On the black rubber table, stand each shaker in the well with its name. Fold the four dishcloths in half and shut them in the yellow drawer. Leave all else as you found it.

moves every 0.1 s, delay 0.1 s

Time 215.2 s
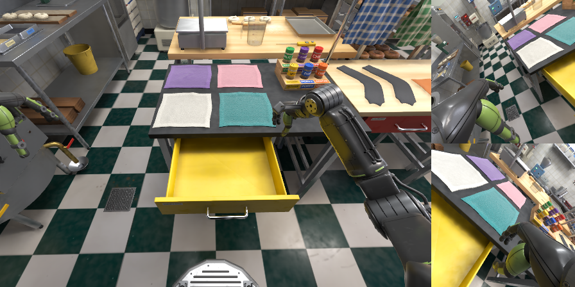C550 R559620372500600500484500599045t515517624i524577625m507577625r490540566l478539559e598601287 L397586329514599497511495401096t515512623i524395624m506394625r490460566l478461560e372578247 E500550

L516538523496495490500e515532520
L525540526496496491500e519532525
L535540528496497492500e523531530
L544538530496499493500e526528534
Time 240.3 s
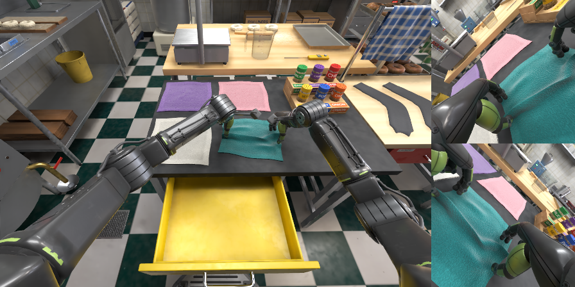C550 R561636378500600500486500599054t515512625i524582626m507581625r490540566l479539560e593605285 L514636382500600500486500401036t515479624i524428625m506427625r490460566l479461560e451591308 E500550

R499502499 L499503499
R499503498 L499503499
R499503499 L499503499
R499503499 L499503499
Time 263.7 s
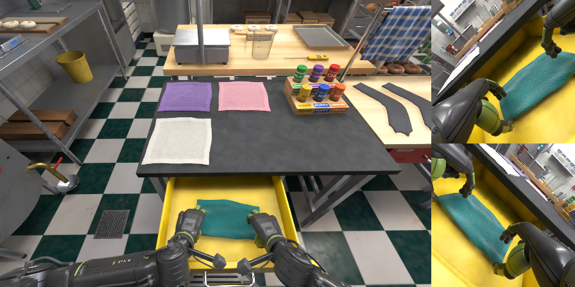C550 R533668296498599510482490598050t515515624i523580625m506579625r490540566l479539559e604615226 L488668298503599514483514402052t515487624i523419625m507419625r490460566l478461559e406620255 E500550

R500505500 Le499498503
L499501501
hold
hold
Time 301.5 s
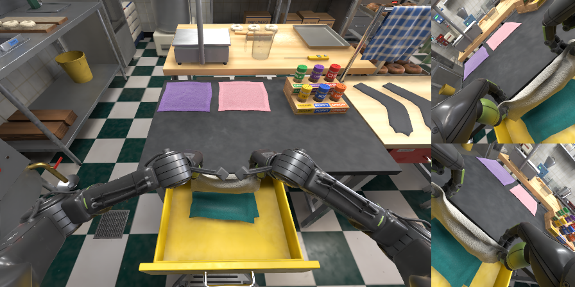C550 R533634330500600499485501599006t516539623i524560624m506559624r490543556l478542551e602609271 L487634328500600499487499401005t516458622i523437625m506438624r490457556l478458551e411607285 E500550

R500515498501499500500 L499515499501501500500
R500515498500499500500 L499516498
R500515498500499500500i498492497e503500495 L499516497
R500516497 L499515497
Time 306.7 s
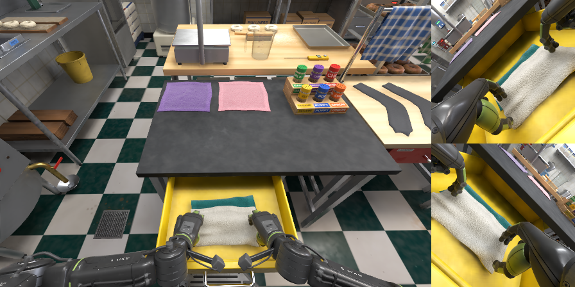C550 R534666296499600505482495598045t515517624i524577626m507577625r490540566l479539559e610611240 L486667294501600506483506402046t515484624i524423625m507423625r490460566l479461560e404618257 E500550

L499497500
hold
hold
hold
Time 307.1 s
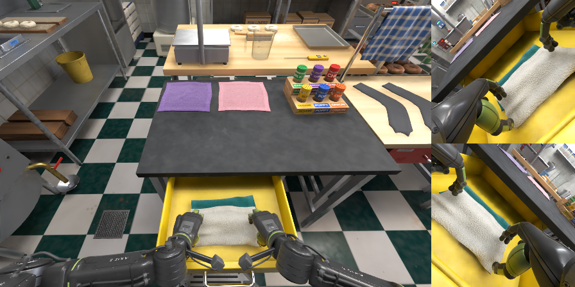C550 R534666296499600505482495598049t515515624i524579626m507579625r490540566l479539560e611611240 L486666294501600506483506402049t514485624i524421625m507421625r490460566l479461560e404618257 E500550

R500499500
R500498500t500499500i500501500m500501500 L500499500t501501500i500499500
R500494500 L500494500
R501488501t500498500i500502500m500502500 L499488501t500502500i500498500m500498500e499497506
R502483502 L498484502499500500500
R502480502499500500500t500498500i500503500m500502500 L498481502t500503500i500498500m500497500
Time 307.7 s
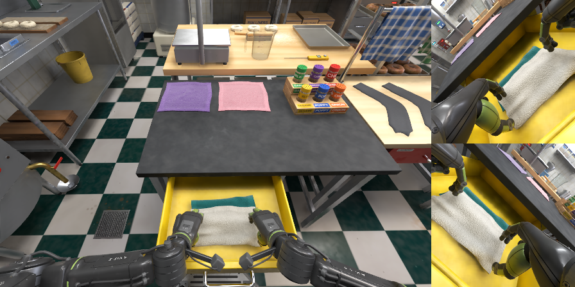C550 R535662296499600505482494598052t515513624i524580626m507580625r490540566l479539560e612610240 L486663294501600506483506402052t515486624i524420625m507420625r490460566l479461560e403617259 E500550

R502478504t500498500i500502500 L498478504i500498500
R501477508t500497500i500503500m500503500 L497477507t500503500i500497500m499497500
R500478512499501500500 L497478513499500501500
R500479516t500496500i500503500m499504500e498500519 L498479516499499501500t500504500i500496500m500497500
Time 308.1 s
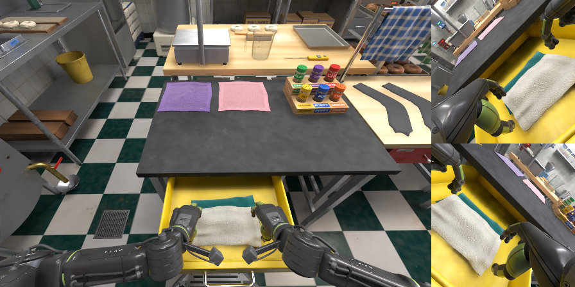C550 R536653299499600504482495598058t515511624i524583626m507583625r490540566l479539560e612609244 L484654297501600505483505402058t515489624i524417625m506417625r490460566l479461560e403616263 E500550

R500481518499501500500e497500521 L498480519499499500500t500503500
R500481519499501500500t500496500i500504500m500504500e496500520 L497481519498499500500t500504500i500496500m500496500
R499481519498501500500 L497481519i500498500
R499481518t500497500i500504500m500503500 L497480518499499500500t500503500i500497500m500497500
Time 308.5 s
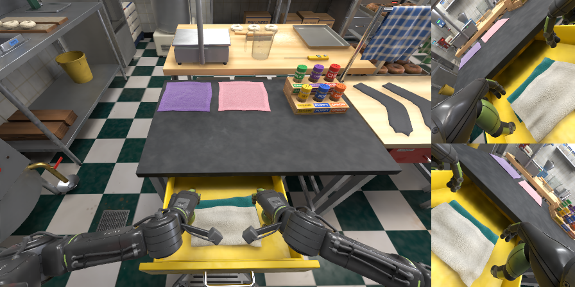C550 R536645306499600503484497599066t515507624i524587626m506587625r490540566l479539560e611609253 L483645305500600502484502401066t515493624i524413625m506413625r490460566l479461560e405614269 E500550

R499482517499501499500 L497482517499499500500m500498500e502492516
R500482516t500497500i500502500m500503500 L498483516499499500500t500503500i500497500m500497500
R500484515499500500500m500502500 L498485514499499500500m500498500
R500487512499500500500t500498500i500502500m500502500 L498486512499499500500t500503500i500498500m500498500
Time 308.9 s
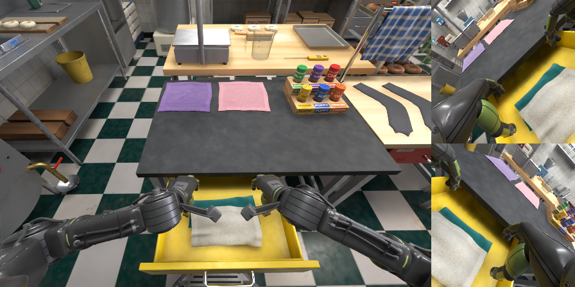C550 R535637314500600501485499599072t515504624i524590626m506590625r490540566l479539560e608609261 L483638312500600501486501401072t515496624i524410625m506410625r490460566l479461560e406611275 E500550

R500489510499501500500 L498488510
R499490508 L498490507t500501500
R499494504 L499494504
hold
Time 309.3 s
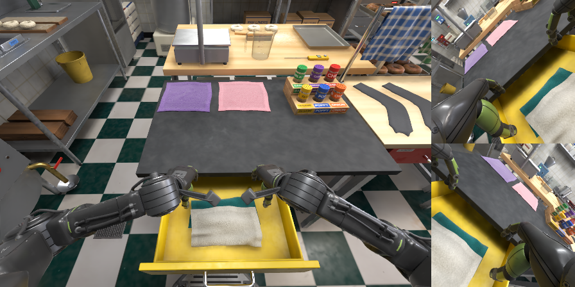C550 R535633318499600499485501599074t515503624i524592626m506592625r490540566l479539560e606609265 L482634316500600500486500401075t515498624i524408625m506408625r490460566l479461560e406610278 E500550

L500499499
hold
hold
R500499499
hold
R500499498 L500499498
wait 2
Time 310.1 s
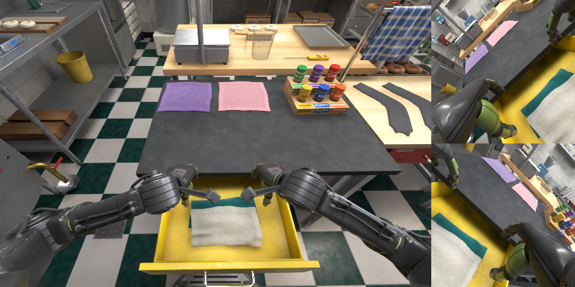C550 R535633318500600499485500599074t515503624i524592626m506592625r490540566l479539560e607609264 L482634316500600500486500401075t515498624i524408625m506408625r490460566l479461560e407610278 E500550

hold
B501500500
B507500502
B517501505
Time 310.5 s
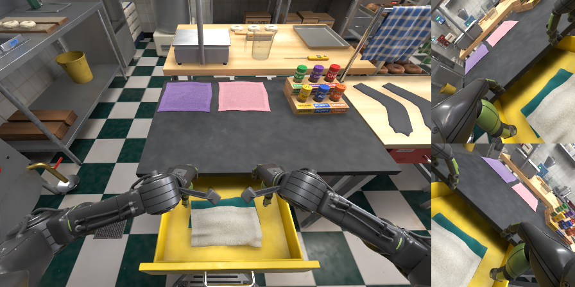C550 R535633318500600500485500599074t515502624i524592626m506592625r490540566l479539560e607609265 L482634316500600500486500401075t515498624i524408625m506408625r490460566l479461560e407610279 E500550

B530502508
B541503510
L499502505 B548503513
B553503514
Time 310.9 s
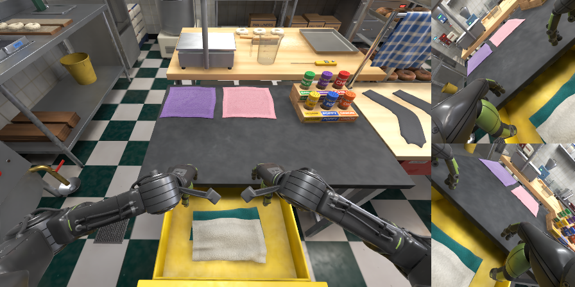C550 R535633319500600500486500599074t515502624i524592626m506592625r490540566l479539560e606609265 L482634317500600500486500401075t515498624i524408625m506408625r490460566l479461560e407610279 E500550

B555503514
B553504514
B547503513
B539503511
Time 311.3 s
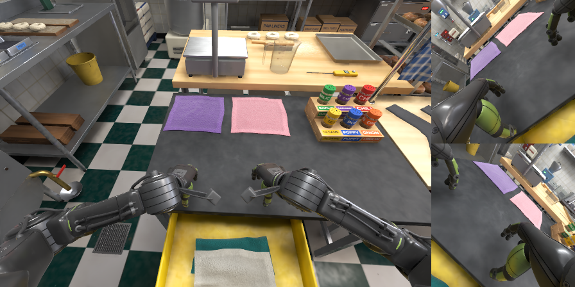C550 R535633317499600499485501599074t515502624i524592626m506592625r490540566l479539560e606609263 L482634316500600500486500401075t515498624i524408625m506408625r490460566l479461560e407610277 E500550

B529502508
B518501505
hold
hold
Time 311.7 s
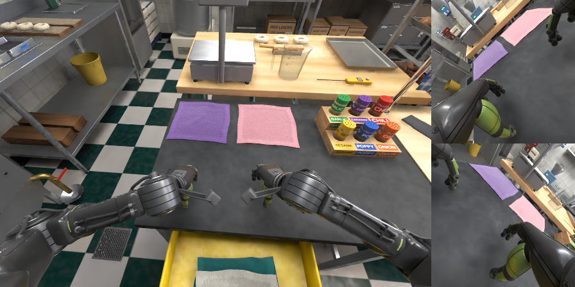C550 R536633317500600499485501599074t515502624i524592626m506592625r490540566l479539560e607609262 L482634315500600500486500401075t515498624i524408625m506408625r490460566l479461560e407610276 E500550

hold
hold
hold
hold
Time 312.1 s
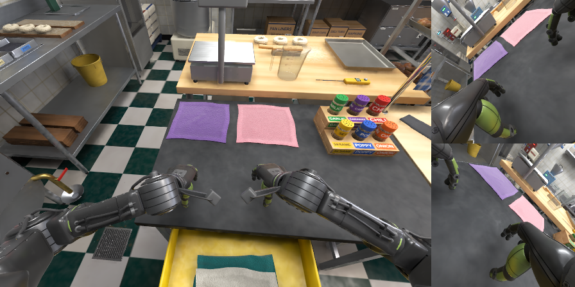C550 R536633318500600500486500599074t515502624i524592626m506592625r490540566l479539560e606609265 L482634316500600500486500401075t515498624i524408625m506408625r490460566l479461560e407610278 E500550

hold
hold
hold
R496497508500501500500t500499500m500501500 L497497509m500499500
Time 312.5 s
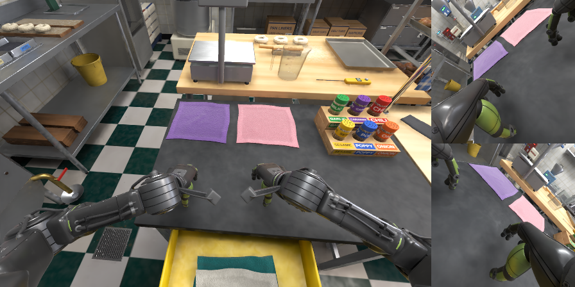C550 R535633318499600500485500599074t515502624i524592626m506592625r490540566l479539560e606609264 L482634316500600500486500401075t515498624i524408625m506408625r490460566l479461560e407610278 E500550

R492496519500502500500t500498500i500501500 L494495521500501500500t500501500i500499500
R489495528501502500500m500501500 L491494531m500499500
R488494531501502500500i500502500m500502500 L489494535501502499500t500502500i500498500m500499500
R487493533501503500500 L489493536501502499500m500499500
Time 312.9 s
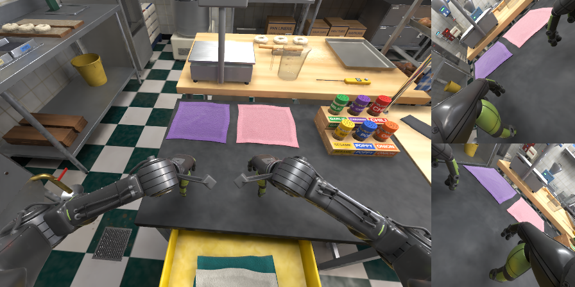C550 R531632329499600500488500599077t515501624i524593626m506593625r490540566l479539560e599611272 L479632328500600500484500401077t515499624i524407625m506407625r490460566l479461560e405606281 E500550

R486492533501503500500t500499500 L489492536501502500500m500498500
R487492532501503500500 L490491536501502500500i500499500
R487493533501503500500t501498500i500501500m500501500 L490492536t500501500i500499500e498487512
R487493533501503500500 L490492536501502499500i500499500m500499500
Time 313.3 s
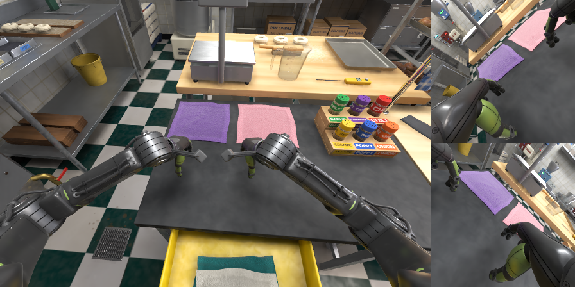C550 R526629343500600500493500600080t515499624i524594626m506594625r490540566l479539560e589610283 L475629344500600501481501402080t515501624i524406625m506406625r490460566l479461560e404601285 E500550

R487493533502503500500 L490493537
R488494534 L490494537501501500500
R489496535501502500500 L492495537
R491497536e482488520 L493496537
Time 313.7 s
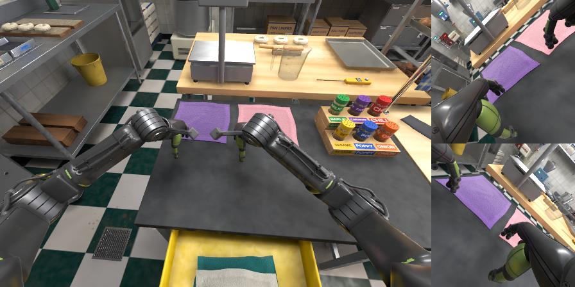C550 R520627359500600501496499600081t515498624i524595626m506595625r490540566l479539560e580607292 L470628361500600501479501402081t515501624i524405625m506405625r490460566l479461560e406597291 E500550

R491498536e483487519 L494498537
R491499536e482487518 L493498537
R491499536 L493498537
R492498536 L493498537
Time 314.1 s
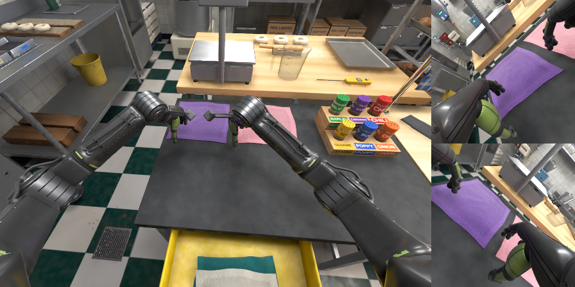C550 R516627375500600501497499600081t515498624i524595626m506595625r490540566l479539560e572601300 L467627377500600501479501402081t515501624i524405625m506405625r490460566l479461560e411593297 E500550

R492498537 L494498537
R492498537 L494498537
R491498536 L493498537
R491498535 L493498536501500500500
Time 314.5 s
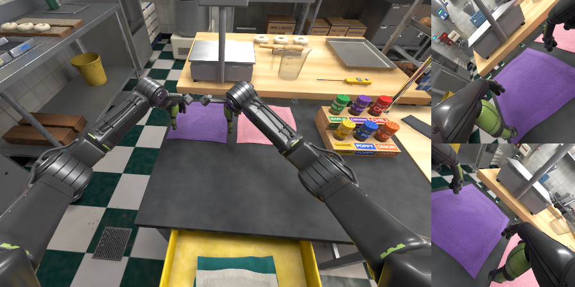C550 R512627391500600501497499600081t515498624i524595626m506595625r490540566l479539560e561593307 L465627394500600501479501402081t515501624i524405625m506405625r490460566l479461560e420588304 E500550

R492499533 L494499534
R495504526 L496503526501500500500
R497509517e480481507 L498508517
R499512508e489487504 L499513508
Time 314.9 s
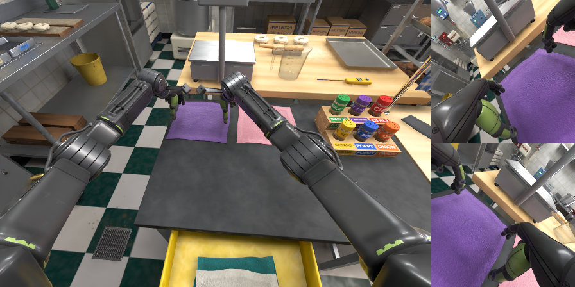C550 R509629402500600501496499600081t515498624i524595626m506595625r490540566l479539560e550583311 L463630406500600501479501402081t515501624i524405625m506405625r490460566l479461560e431582310 E500550

R501514502e494493502 L500514502
R501514499e495497500 L500515499
R500512498e495499500 L501513498
R501507498 L500507498
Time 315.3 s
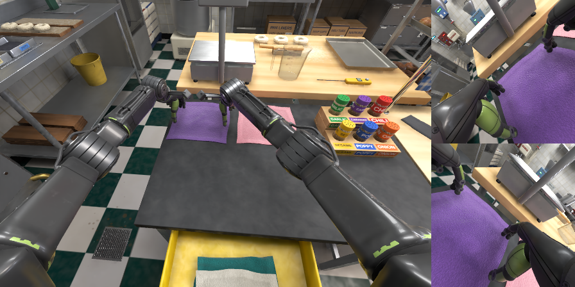C550 R509635404500600502496498600081t515498624i524595626m506595625r490540566l479539560e549582311 L462636407500600502479502402081t515501624i524405625m506405625r490460566l479461560e434583310 E500550

L500501498
hold
hold
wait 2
R501499497 L501498497
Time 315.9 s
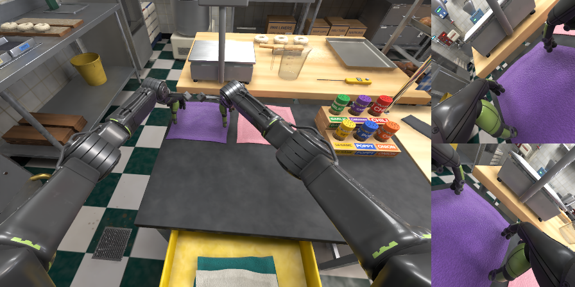C550 R509636404500600502496498600081t515498624i524595626m506595625r490540566l479539560e549582311 L462637407500600502479502402081t515501624i524405625m506405625r490460566l479461560e434583310 E500550

R501498496 L501498496
R501498497
hold
hold
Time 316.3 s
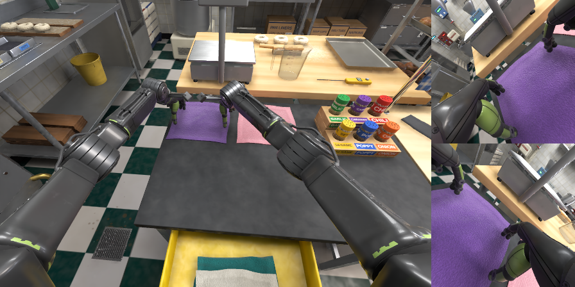C550 R509636403500600502496498600081t515498624i524595626m506595625r490540566l479539560e549583311 L462637407500600502479502402081t515501624i524405625m506405625r490460566l479461560e433584310 E500550

hold
R500500498 L501499499
R500502498 L501501499
R501503499 L501502499
R501502499 L501503499
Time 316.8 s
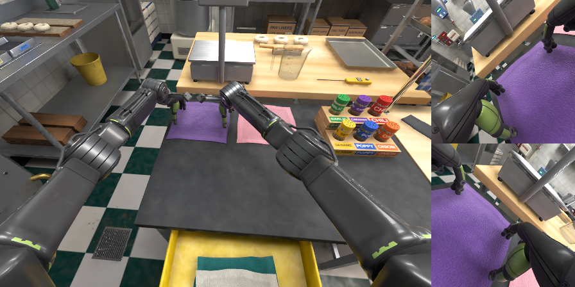C550 R509637403500600502496498600081t515498624i524595626m506595625r490540566l479539560e548582311 L463638407500600502479502402081t515501624i524405625m506405625r490460566l479461560e434583310 E500550

R500501499 L501502499
R501502498 L501501498
R501502498 L500502498
R501503497 L500503498
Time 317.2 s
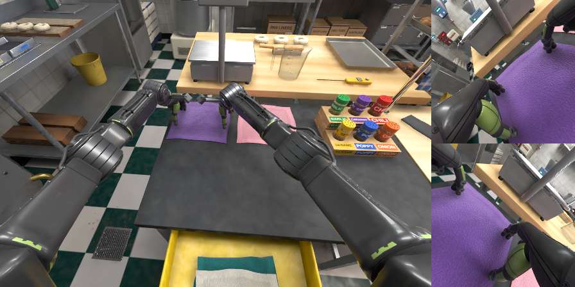C550 R509639404500600502496498600081t515498624i524595626m506595625r490540566l479539560e547582311 L463639408500600502479502402081t515501624i524405625m506405625r490460566l479461560e435584310 E500550

R501502498 L501502498
R501502498 L501502498
R501502498t499500500 L500502498
R501503498 L500502498
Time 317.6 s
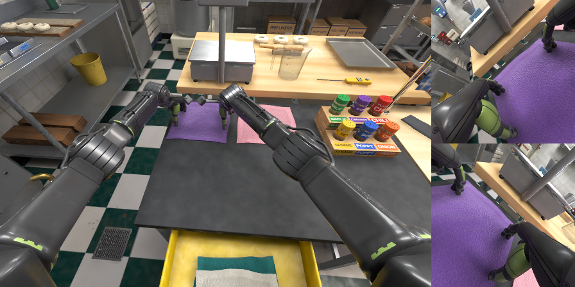C550 R509640404500600502496498600082t515498624i524594626m506594625r490540566l479539560e547583311 L463641408500600502479502402081t514501624i524405625m506405625r490460566l479461560e436584311 E500550

Rm500501500 L500503498t501500500
Ri500501499 L500503498
R501503498
Rt500501500 L500504498
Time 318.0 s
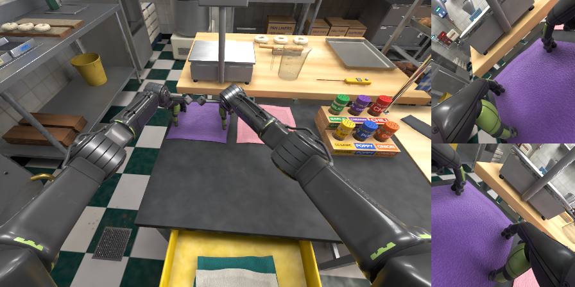C550 R508640404500600502496498600082t515498624i524595625m506594625r490540566l479539560e546582312 L463641408500600502479502402081t514502624i524405625m506405625r490460566l479461560e437583311 E500550

R502504498i500501500
Rt500501500
Rm501502500 Lt502500500i500499500
hold
Lm500499501
Rt499502500
Rt500503500i500498500m500500501 Lt501497500m500501500
Rt500509501i500495501m500496500r500500499l500500499 Lt501491501i500503501m500504500r500500499l500500499
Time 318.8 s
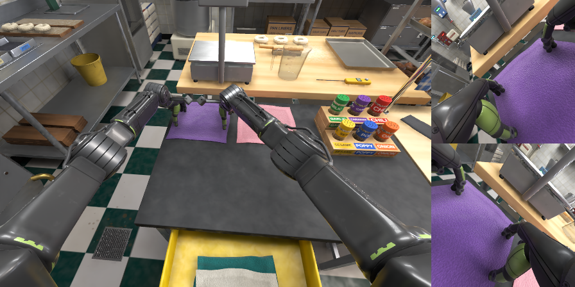C550 R509640405500600502497498600082t515498624i524595625m506595625r490540566l479539560e546582312 L463641409500600502479502402082t514502624i524405625m506405625r490460566l479461560e438583312 E500550

Rt500515501i500492501m500493500r500500497l500500497 Lt501485501i500507501m500507500r500500497l501500497
Rt500517501i500492501m500492500l501500497 Lt501481501i499509501m500509500
Rt501519501i499493501m500492500r500500497 Lt501479500i499508500m500509499r500500497l501499497
Rt501522500i499491500m500491499r500500497l501501498 L500504498t502479499i499509500m500509499r500500497l501499497
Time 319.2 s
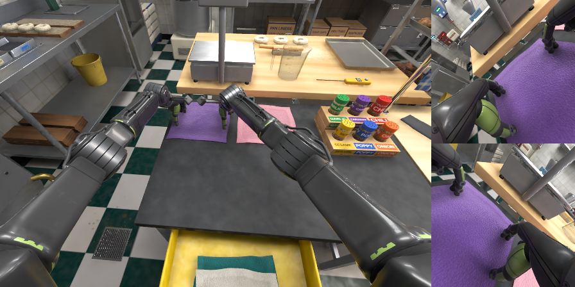C550 R508640405500600502496498600070t515503625i524588626m506589625r490540563l479539557e546582312 L463641409500600502479502402068t514494625i523411626m506411625r490460563l479461557e438583312 E500550

Rt501521499m500492499l500500498 Lt502480498i500509499m500509499
Rt501520498i500492499m500493499r500500497l500500498 Lt502482498i500509499m500508499r500500497l500500498
Rt502521497i500491499m500493499r500500497l500500498 Lt501488499i500508499m500506500l500500498
R502504499t501517498i500491499m500493500l500501498 Lt501493499i500507499m500505500r500499497l500500498
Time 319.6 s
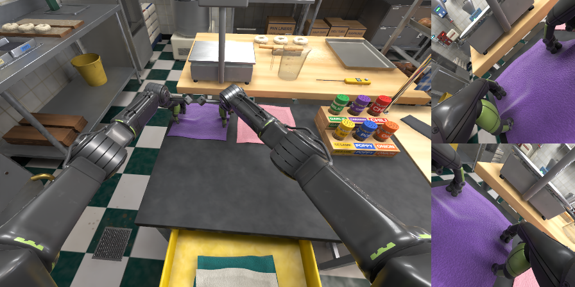C550 R508640405500600501496499600050t515515624i523581625m506580624r490540559l479540554e545582312 L463641409500600502479502402048t515482624i524418625m506421624r490460559l479460554e438583312 E500550

Rt501512499m500495500r500500498 Lt501494500i500505500r500500498
Rt501504500i500498500m500499501r500500501l500500501 Lt501497500i500503500m500501500r500500501l500500501
Rt500497500i500503500m500503500r500500502l501499504 Lt500502501i500499501m500497501r500500504l500501503
Rt500493500i500505500m500505500r500500505l500499503 Lt500505500i500497500m500496501r500500507l500501503
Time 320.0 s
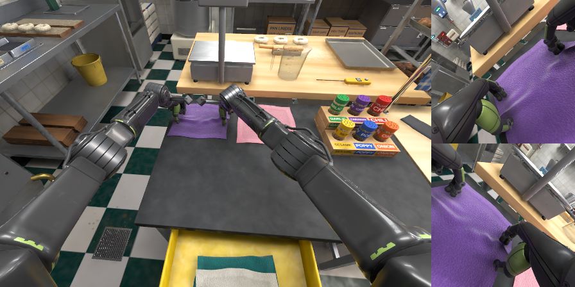C550 R508640404500600502496498600042t515520624i523576625m506576625r491540560l479540554e546582312 L463641409500600502479502402046t515483624i524421625m506423624r491460560l479461554e438583312 E500550

Rt500492501i500506501m500506501 Lt500505500m500495501l500500506
R502503499t500491501i501505500m500505501r500499503l500500502 Lt501506500l500499504
Rt500490501i501504500m500504501r500500502 Lt501506500i500497500m500496500r499500502
Rt500490501r500500502 Lt501506501m500496501l500500501
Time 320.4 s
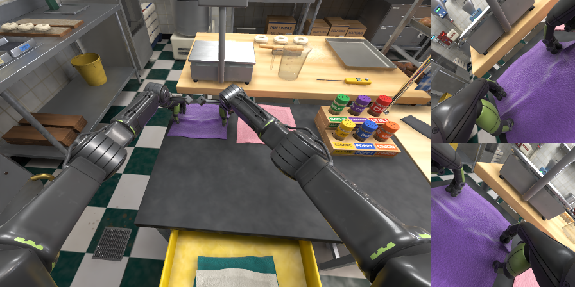C550 R508640405500600502496498600050t515517624i524582625m506582625r491539564l479539557e546582312 L463641409501600502479502402050t515485624i524419625m506420625r490460565l478460559e437583311 E500550

Rt500489500i500502500l500500502 Lt501507501i500497500m500496501r500500501
Rt500489500r499501501 Lt501507501m500496501
R502505496t500496500m500501500 Lt501503500i500499500m500499500
Rt500506500i500497500m500497500 Lt501495500i500504500m500503500r500500499l501500499
Rt501514499i499493500m500493499r500500497l501500498 Lt501488499i500507500m500507499r500500497l501500497
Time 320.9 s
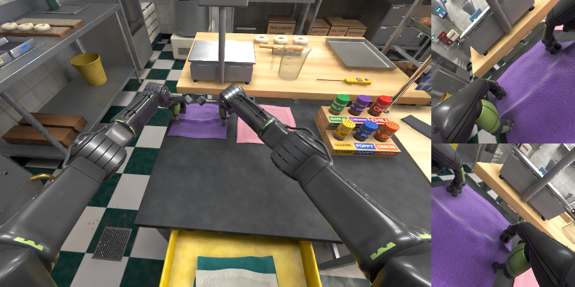C550 R508640404500600502496498600052t515515624i524583625m506583625r490540566l478539559e546582312 L463641409500600502479502402052t515485624i524418625m506418625r490460566l479461559e437583311 E500550

Rt501521496i499489499m500490498 Lt501482497i499510499m500510498
Rt502521496i499490499m500490498r500500497l501500497 Lt502481496i499509499m500509498r500500497l501500497
Rt502519496i500492499m500492499r500500497 Lt502482497i499509499m500507499r500500497
Rt501510498l501500498 Lt501489498i500508499m500506499r500500497l500500498
